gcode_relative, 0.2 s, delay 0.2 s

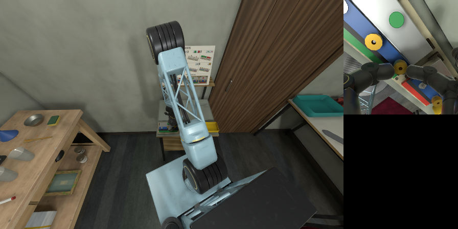R 510 -100 49, 4 -10 -99, 38 -92 11, 17, tips 0 -22 158, 30 94 176, 0 19 161, -30 95 176. Camera 9 172 936, 57 -27 -78, -43 -90 0

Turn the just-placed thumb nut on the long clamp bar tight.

G91 G1 X0.0 Y0.0 Z0.0 A0.0 B0.0 C0.0 S17.4
M100 (thumb) 0.0 -7.9 3.2
M100 (middle) 0.0 12.1 6.1
